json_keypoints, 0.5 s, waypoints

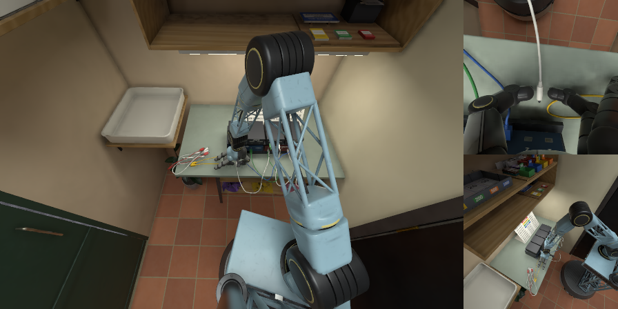R 514 344 3, -1 0 -100, -32 95 0, 23, tips 0 -24 158, 30 125 157, 0 22 160, -30 125 156. Base. Camera 8 223 898, 53 16 -83, 28 -96 0
{"arm": {"points": [515.3, 344.1, 123.3, 521.2, 323.2, 3.3, 507.4, 364.1, 3.3], "thumb": [0.0, -24.2, 157.5], "index": [30.3, 125.2, 156.6], "middle": [0.0, 22.2, 159.7], "ring": [-30.3, 125.1, 156.4]}, "base": [0.0, 0.0, 0.000]}

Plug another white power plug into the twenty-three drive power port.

{"arm": {"points": [515.0, 343.3, 122.9, 519.1, 327.3, 2.9, 508.6, 358.3, 2.9], "thumb": [0.0, -19.2, 157.7], "index": [30.3, 125.1, 156.7], "middle": [0.0, 16.1, 159.9], "ring": [-30.3, 125.0, 156.1]}, "base": [-0.1, 0.0, 0.000]}
